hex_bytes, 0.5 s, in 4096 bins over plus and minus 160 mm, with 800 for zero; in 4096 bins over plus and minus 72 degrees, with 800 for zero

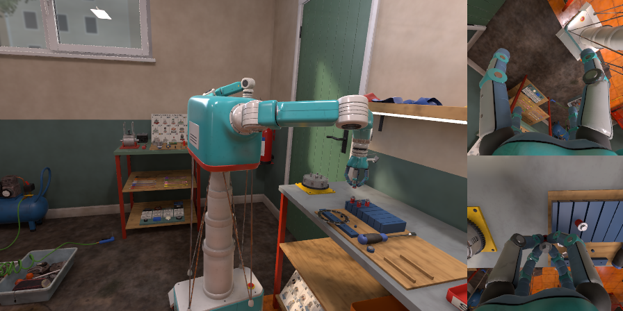R 535 366 1016, 0 100 0, -54 0 -84, 12, tips 0 -12 122, 13 0 122, 0 13 122, -12 0 122. L 89 152 1601, 0 100 0, 36 0 -93, 126, tips 0 73 123, 73 0 123, 0 -73 123, -73 0 123. Base. Camera 482, 1 24 97, 100 -3 0

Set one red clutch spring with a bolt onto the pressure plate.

3DB56077C800800800FFF800800800800800800800800800800800800800800800800800800000800800800800800800800800800800800800800800800
